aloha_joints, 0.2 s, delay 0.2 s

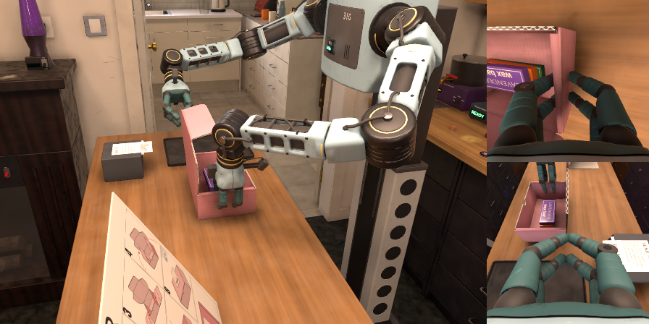R joints 52 42 -56 71 115 -71 10, 536 -148 148, 0 81 -59, 100 0 0, 0, tips 18 -6 131, 19 7 130, -19 4 130, -19 -10 130. L joints 43 47 -60 95 71 -75 -50, 460 173 46, 0 -26 -97, -1 97 -26, 3, tips 18 7 130, 19 -13 131, -19 -13 131, -19 7 130. Torso joints 814. Base. Camera 624 974 570, -22 -86 -45, -97 24 1
[0.754, 0.820, -1.054, 1.662, 1.246, -1.316, -0.877, 0.03, 0.018, 0.007, 0.130, 0.019, -0.013, 0.131, -0.019, -0.013, 0.131, -0.019, 0.007, 0.130, 0.900, 0.739, -0.979, 1.238, 2.010, -1.241, 0.171, 0.00, 0.018, -0.006, 0.131, 0.019, 0.007, 0.130, -0.019, 0.004, 0.130, -0.019, -0.010, 0.130, 0.814, 0.000, 0.000, 0.000]

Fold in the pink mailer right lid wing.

[0.753, 0.822, -1.052, 1.663, 1.250, -1.314, -0.880, 0.00, 0.018, -0.013, 0.119, 0.019, 0.024, 0.104, -0.019, 0.025, 0.103, -0.019, -0.026, 0.106, 0.876, 0.750, -0.985, 1.325, 1.987, -1.181, 0.234, 0.00, 0.018, -0.003, 0.130, 0.019, 0.004, 0.129, -0.019, 0.003, 0.129, -0.019, -0.008, 0.129, 0.814, 0.000, 0.000, 0.000]
